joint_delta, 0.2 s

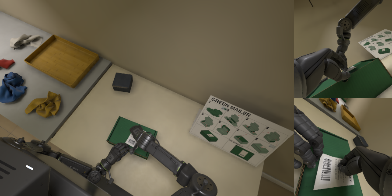R joints 52 35 -95 106 35 -39 26, 395 -7 90, 1 1 -100, 48 88 1, 0, tips 12 36 103, 18 41 105, 3 40 104, -10 42 102, -23 44 92. L joints 1 27 -83 97 -98 -68 125, 303 -12 101, 76 -36 -54, -58 2 -82, 22, tips 13 -22 105, 17 -56 106, 4 -56 105, -11 -56 102, -23 -58 91. Torso joints 849. Base. Camera 208 -181 1036, 41 22 -89, 48 -88 1

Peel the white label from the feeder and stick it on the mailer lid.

R497499497492500504497500t503512496i499493497m500498499r500501500l500500500 L498500500505501500495502t500501500i500498500m500497501r500497500l500497500
